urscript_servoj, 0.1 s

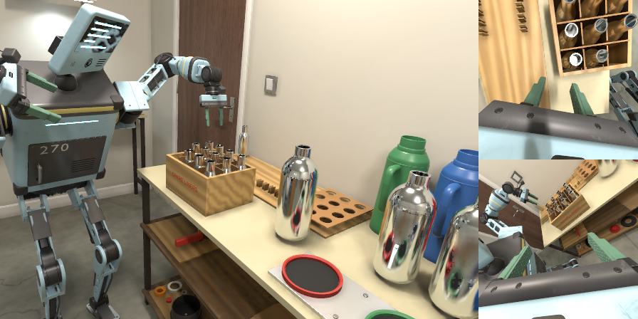R joints 149 58 -88 107 -27 62 -10, 437 -123 392, -6 88 -48, 84 -21 -50, 110. L joints 71 133 -37 118 128 -70 -29, 318 524 253, 25 -8 -96, -43 -90 -4, 48. Torso joints 336. Base. Camera 1337 -351 542, -66 68 -32, 70 71 8
servoj([2.6006, 1.0109, -1.5374, 1.8701, -0.4777, 1.0780, -0.1701]) # right
rq_move(0) # right
servoj([1.2457, 2.3169, -0.6507, 2.0541, 2.2357, -1.2179, -0.4975]) # left
rq_move(143) # left
set_torso([0.336])
set_base([0.000, 0.000, 0.0000])

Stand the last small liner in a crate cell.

servoj([2.5997, 1.0115, -1.5376, 1.8696, -0.4777, 1.0790, -0.1712]) # right
servoj([1.2878, 2.3484, -0.7536, 1.9933, 2.1922, -1.1908, -0.4079]) # left
